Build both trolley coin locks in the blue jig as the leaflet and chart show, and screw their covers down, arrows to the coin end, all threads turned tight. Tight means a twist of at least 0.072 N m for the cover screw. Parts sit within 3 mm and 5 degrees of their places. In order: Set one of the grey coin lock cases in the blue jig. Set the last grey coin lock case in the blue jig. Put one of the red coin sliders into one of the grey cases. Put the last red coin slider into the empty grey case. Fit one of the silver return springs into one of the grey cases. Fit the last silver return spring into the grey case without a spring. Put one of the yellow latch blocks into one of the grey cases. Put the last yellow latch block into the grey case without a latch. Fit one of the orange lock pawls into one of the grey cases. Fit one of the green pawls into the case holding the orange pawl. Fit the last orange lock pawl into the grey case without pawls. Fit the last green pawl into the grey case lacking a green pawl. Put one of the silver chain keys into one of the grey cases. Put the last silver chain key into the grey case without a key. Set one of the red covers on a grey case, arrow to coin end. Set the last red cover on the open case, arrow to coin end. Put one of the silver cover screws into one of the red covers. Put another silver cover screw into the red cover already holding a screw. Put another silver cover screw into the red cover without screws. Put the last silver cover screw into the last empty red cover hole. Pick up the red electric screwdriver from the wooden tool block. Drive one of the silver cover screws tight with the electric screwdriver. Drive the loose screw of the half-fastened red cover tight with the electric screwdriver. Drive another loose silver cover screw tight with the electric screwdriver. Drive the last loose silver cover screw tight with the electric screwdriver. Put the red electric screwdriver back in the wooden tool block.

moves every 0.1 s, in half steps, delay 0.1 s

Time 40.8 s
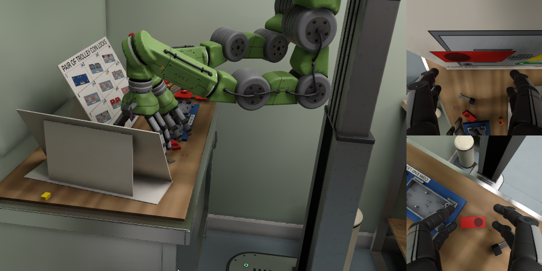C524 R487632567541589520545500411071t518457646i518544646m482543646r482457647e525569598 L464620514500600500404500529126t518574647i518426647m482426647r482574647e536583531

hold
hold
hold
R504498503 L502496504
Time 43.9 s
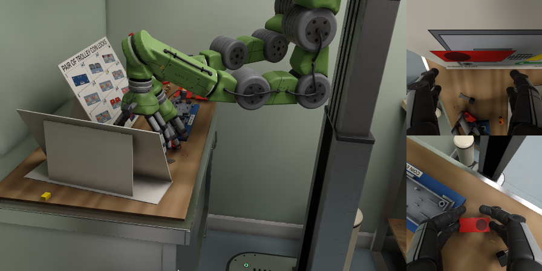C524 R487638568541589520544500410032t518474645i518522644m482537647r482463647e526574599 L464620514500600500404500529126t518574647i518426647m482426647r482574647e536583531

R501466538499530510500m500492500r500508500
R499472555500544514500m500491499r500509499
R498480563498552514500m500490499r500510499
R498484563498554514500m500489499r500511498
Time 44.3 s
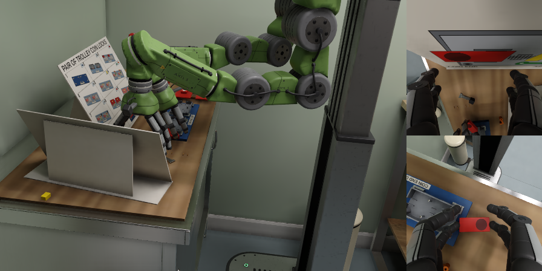C524 R486632575537593510522502402047t518468646i518531647m482537647r482463647e532574609 L464620514500600500404500529126t518574647i518426647m482426647r482574647e535583531

R497492557497548510500m500488499r500512498
R496498549497538506500m500487498r500513498
R498508533498524502500m500486498r500513498
R498514518500512502500m500485498r500514498
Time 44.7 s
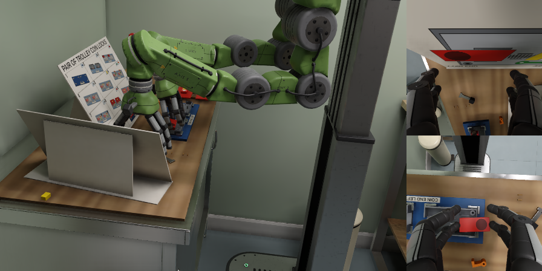C524 R485631586531595497490500400047t518468646i518532647m482537647r482464647e537579618 L464620514500600500404500529126t518574647i518426647m482426647r482574647e535583531

R501512508r500515497
Rm500484497r500516497
Rm500483497
Rm500482497r500517497
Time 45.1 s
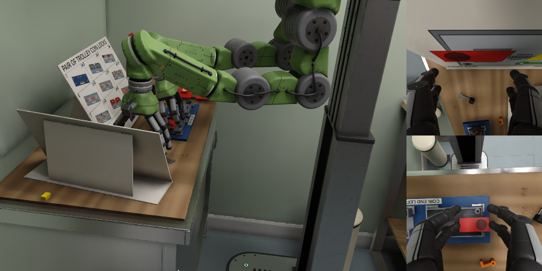C524 R485633587531595496487500401047t518468646i518532647m482537647r482464647e537581619 L464620514500600500404500529126t518574647i518426647m482426647r482574647e535583531

R502500504t500502500i500497500m500492498r500508499
R502506504499500496500t500508500i500492500m500497499r500503499
R502510504499500494500t500511500i500488500m500498499r500501499
R504506501t500511500i500489500m500499499
R508502501500500498500t500499499i500498499m500494499r500507499
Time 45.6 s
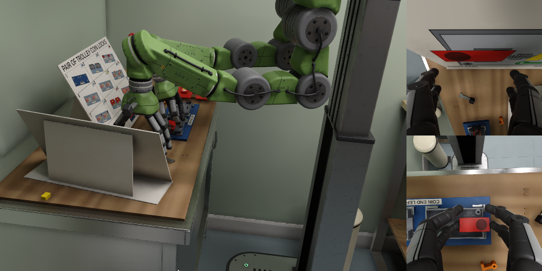C524 R485634587533594496487500401035t518475646i518525647m482538647r482463647e536581618 L464620514500600500404500529126t518574647i518426647m482426647r482574647e535583531

R504502501498500488500t500501498i500495497m500486498r500514498
R498502502497500476500t500505497i500489495m500478496r500522496
R492504503497500476500t500509497i500487495m500477495r500523495
R494508503496500484500t500506498
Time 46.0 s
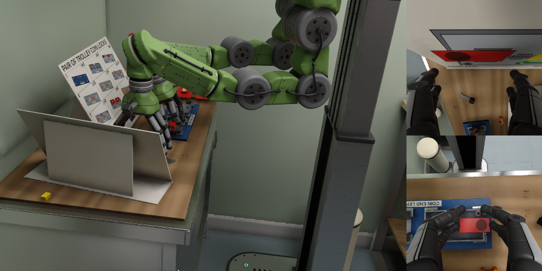C524 R485635587541591495488500401022t518479645i518517644m482537646r482464646e532578618 L464620514500600500404500529126t518574647i518426647m482426647r482574647e536583531

R498510502i500496498
R502506502i500499500
hold
R504500501500500500500
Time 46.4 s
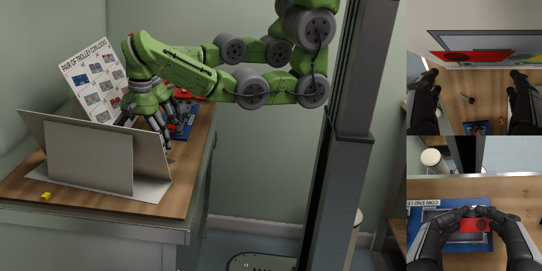C524 R484637587547588494488500401007t518485643i518508641m482536646r482464646e528576617 L464620514500600500404500529126t518574647i518426647m482426647r482574647e536583531

R502500502
hold
hold
hold
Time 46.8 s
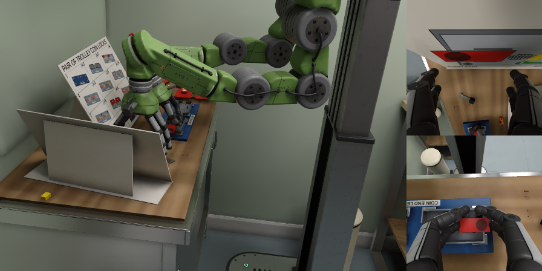C524 R484637587548588494488500401007t518485643i518509641m482536646r482464646e527577617 L464620514500600500404500529126t518574647i518426647m482426647r482574647e535583531

hold
hold
hold
hold
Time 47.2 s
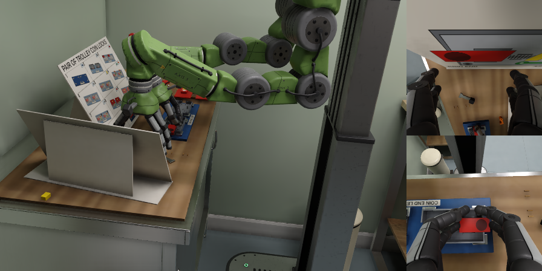C524 R484637587547588494488500401007t518485643i518509641m482536646r482464646e527577617 L464620514500600500404500529126t518574647i518426647m482426647r482574647e536583531

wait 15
Rt500499500i500501500r500522495
Rt500493502i500509502m500485497r500515497
Rt500481504i500523505m500497500r500502500
Rt500474503i500532505m500506500r500494500
Rt500479502i500527503m500507500r500492500
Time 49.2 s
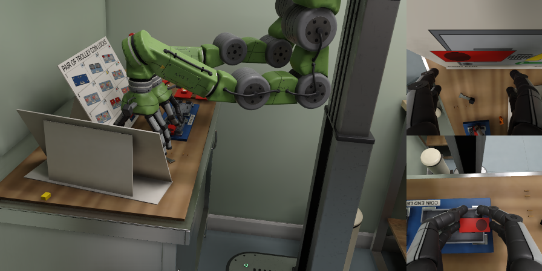C524 R484637587547588494488500401032t518473646i518521645m482537647r482463646e527577617 L464620514500600500404500529126t518574647i518426647m482426647r482574647e536583531

Rm500507500r500492500
Rm500504500r500495500
Ri500503500m500501500
R502496502t500499500
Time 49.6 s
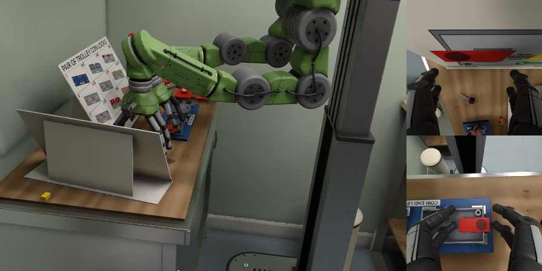C524 R484637587547588494488500401069t518457647i518543646m482544647r482456646e527577617 L464620514500600500404500529126t518574647i518426647m482426647r482574647e536583531

R502492502r500501500
R502484502
R504472501
R502464502
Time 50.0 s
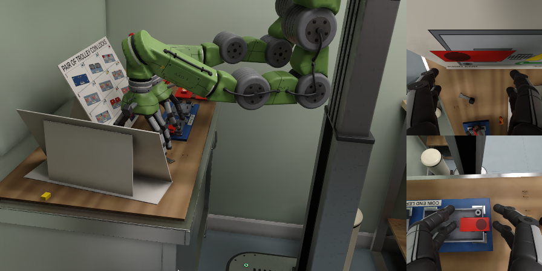C524 R484635587547588494488500401071t518457647i518543646m482544647r482456646e527575617 L464620514500600500404500529126t518574647i518426647m482426647r482574647e536583531

R502474502
R502488502
hold
hold
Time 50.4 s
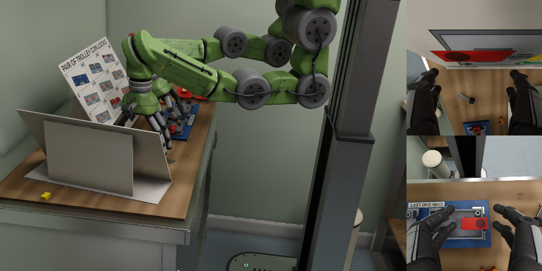C524 R484631587547588494488500401071t518457647i518543646m482544647r482456646e527571617 L464620514500600500404500529126t518574647i518426647m482426647r482574647e536583531

hold
R491496511503498510500t500497500i500503500m500502500r500498500
R481492525504496518500
R482494551501484520500t500498500
R490498578497472521500
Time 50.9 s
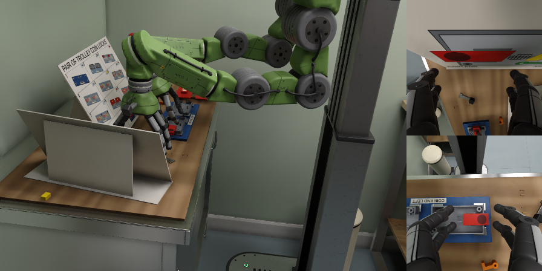C524 R481630590541591496490501401075t518454647i518545646m482545647r482455646e530572619 L464620514500600500404500529126t518574647i518426647m482426647r482574647e536583531

R493502598492460519500r500499500
R494502606490452515500e529516541
R494502606492448513500e525518539
R496502605492448513500e525518537
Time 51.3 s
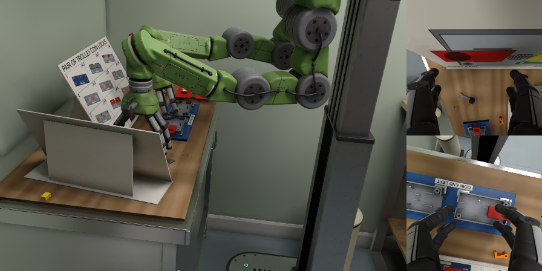C524 R479631610529596501519495402076t518454647i518546646m482546647r482454646e536575627 L464620514500600500404500529126t518574647i518426647m482426647r482574647e535583531

R493502604494448513500e523512535
R494502606495448511500e519514534
R492502606497446510500e516512532
R492502606497446510500e516512532
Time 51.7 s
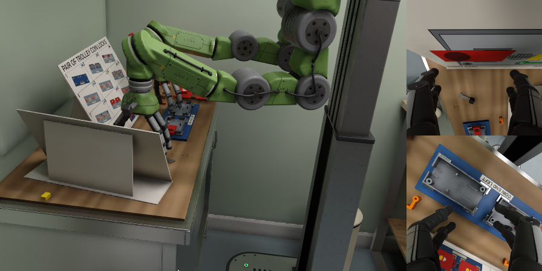C524 R477631629521598504550493413076t518454647i518546646m482546647r482454646e540577633 L464620514500600500404500529126t518574647i518426647m482426647r482574647e535583531

R491502604497446510500
R489502604499446510500
R489500604501446510500
R489500602503444510500
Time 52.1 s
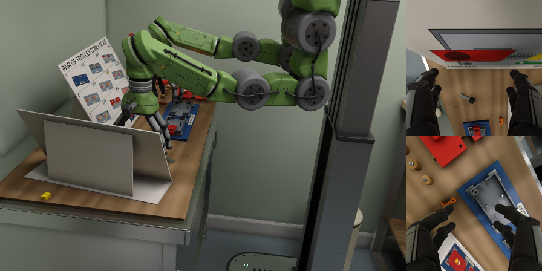C524 R473632653510599508582497442076t518454647i518546646m482546647r482454646e544579642 L464620514500600500404500529126t518574647i518426647m482426647r482574647e535583531

R489500602503444510500
R487500603505444509500
R487500604507444509500
R487500604509444509500
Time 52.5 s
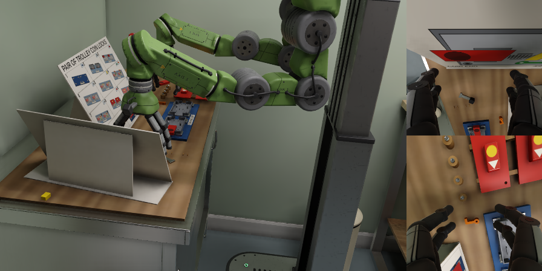C524 R470632674500599513598503479076t518454647i518546646m482546647r482454646e545579648 L464620514500600500404500529126t518574647i518426647m482426647r482574647e535583531

R487500603509444509500
R485498603511444507500
R485498603513442506500
R485498603515442506500
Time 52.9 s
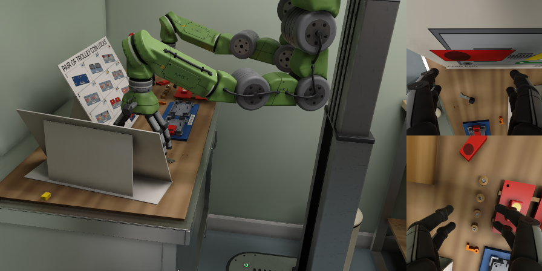C524 R466632695489598517598507518076t518454647i518546646m482546647r482454646e543579656 L464620514500600500404500529126t518574647i518426647m482426647r482574647e535583531

R487498603517442506500
R487498603519442506500
R488498596519446506500
R489498588519450504500
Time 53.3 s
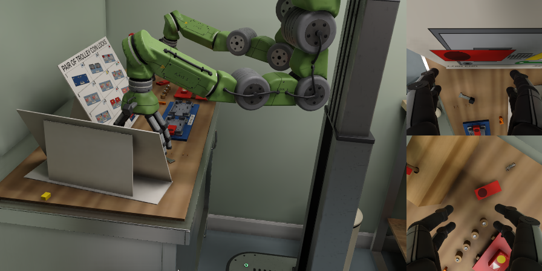C524 R463632717478595521582506557076t518454647i518546646m482546647r482454646e542579664 L464620514500600500404500529126t518574647i518426647m482426647r482574647e535583531

R493498569517460504500
R496498549512472502500
R499498524508484501500
hold
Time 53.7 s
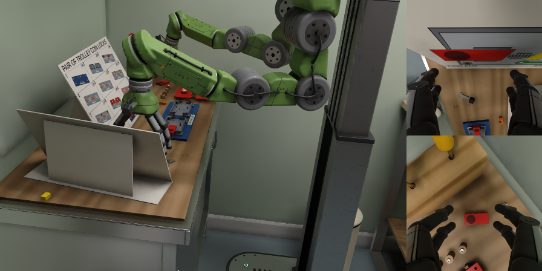C524 R461632730471593523565501576076t518454647i518546646m482546647r482454646e541578669 L464620515500600500404500529126t518574647i518426647m482426647r482574647e535583531

hold
hold
hold
hold
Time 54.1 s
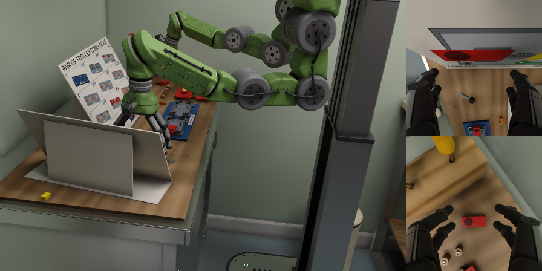C524 R461632730471593524564500577076t518454647i518546646m482546647r482454646e541578669 L464620514500600500404500529126t518574647i518426647m482426647r482574647e535583531

R499500496
hold
R501498496
hold
hold
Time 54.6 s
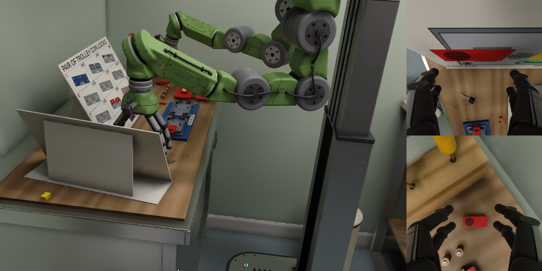C524 R460632730471593524564500577076t518454647i518546646m482546647r482454646e541578669 L464620514500600500404500529126t518574647i518426647m482426647r482574647e535583531

R502512500
R504524499
R504534498
R502534498
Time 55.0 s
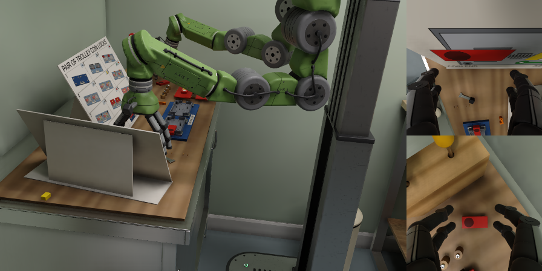C524 R461636730471593524564500577076t518454647i518546646m482546647r482454646e541580669 L464620514500600500404500529126t518574647i518426647m482426647r482574647e535583531

R502528498
R502518500
hold
R502500500
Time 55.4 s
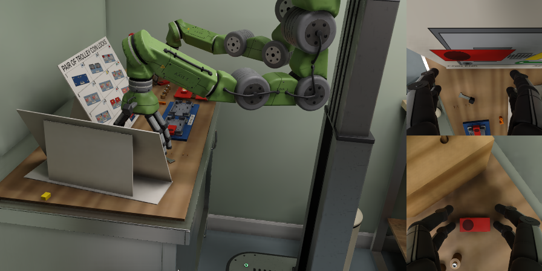C524 R461641730471593524564500577076t518454647i518546646m482546647r482454646e541582669 L464620514500600500404500529126t518574647i518426647m482426647r482574647e535583531

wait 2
Rt500506500i500494500m500494500r500506500
R504498498500502502500t500511500i500489500m500489500r500512500
Rt500512500i500488500m500488500r500512500
Rt500502500i500497500m500497500r500503500
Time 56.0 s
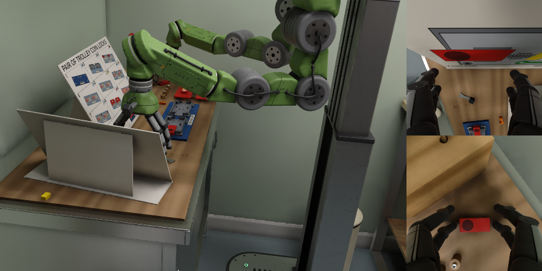C524 R461641730471592524564500577066t518459647i518542646m482541647r482459646e541582668 L464620514500600500404500529126t518574647i518426647m482426647r482574647e535583531

Rt500504499i500492499m500491499r500508499
Rt500508498i500486497m500484497r500516497
Rt500513498i500481496m500479496r500521496
Rt500510498r500521496
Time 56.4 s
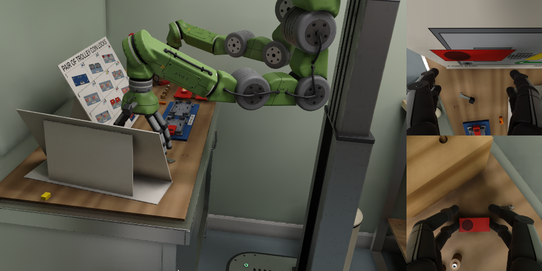C524 R461641730470592524565500576048t518467646i518531646m482537647r482463646e542583668 L464620514500600500404500529126t518574647i518426647m482426647r482574647e535583531

Rt500504499i500494499r500519496
Rt500493502i500512503m500495500r500505500
R502486500m500494500r500506500
R501474496498500498500i500512503m500493500r500507500
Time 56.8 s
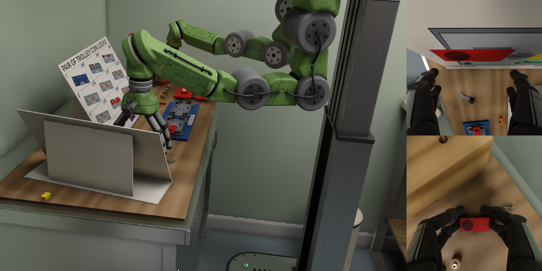C524 R461641730470592524565501576035t518472645i518524645m482537647r482463647e542582668 L464620514500600500404500529126t518574647i518426647m482426647r482574647e535583531

R499462480500496500500m500491500r500508500
R500460456500494500500m500490499r500509499
R498464426500490502500r500510499
R496468404500488502500m500489499r500511499
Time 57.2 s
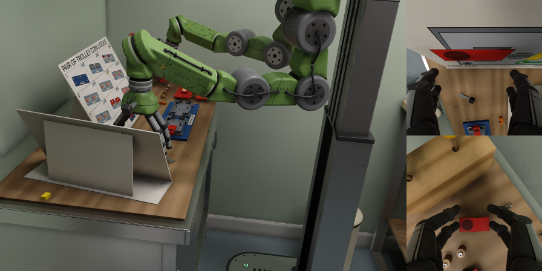C524 R460634724470592523562501578048t518468647i518532647m482537647r482463647e544581664 L464620515500600500404500529126t518574647i518426647m482426647r482574647e535583531

R496476392500484502500m500488498r500512499
R496480390500484502500m500487498r500513498
R497486387499482504500r500514498
R500486389499480504500m500486498r500515498
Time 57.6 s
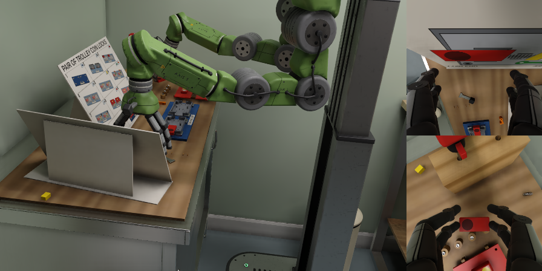C524 R459629702466592521554501584048t518468647i518532647m482536647r482463647e550584653 L464620514500600500404500529126t518574647i518426647m482426647r482574647e535583531

R506490388501480504500m500485497r500516497
R510490388501480504500m500484497r500517497
R514494389501478504500m500483497
R518496391501478506500m500483496r500518496
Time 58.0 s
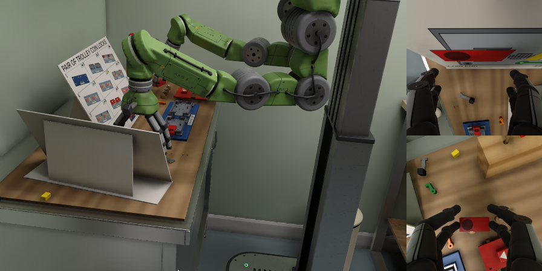C524 R460627682461590517543502590048t518468647i518532647m482536647r482463647e556585647 L464620514500600500404500529126t518574647i518426647m482426647r482574647e535583531

R526500392501480506500m500482496r500519496
R532500393501480506500m500481496r500520496
R541502396503480506500r500520495
R548506401503482506500m500480496r500521495
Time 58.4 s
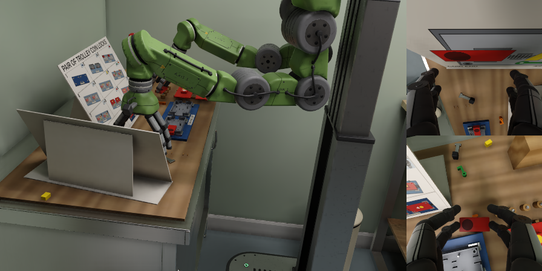C524 R466627657454588511528502596048t518468647i518532647m482536647r482464647e570591639 L464620514500600500404500529126t518574647i518426647m482426647r482574647e535583531

R556508406503484506500m500479495r500522495
R563508409501484504500r500522495
R560510420501486504500m500478495r500523494
R552514435500490502500m500477495r500524494
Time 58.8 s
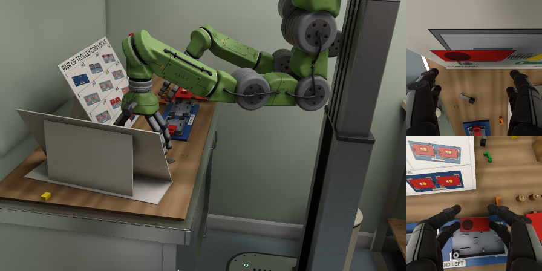C524 R477628638450586508517501599048t518468647i518532647m482536647r482464647e585593637 L464620514500600500404500529126t518574647i518426647m482426647r482574647e535583531

R535520457500494502500m500476494
R519522477r500525493
R507514491m500475494r500526493
R504506498
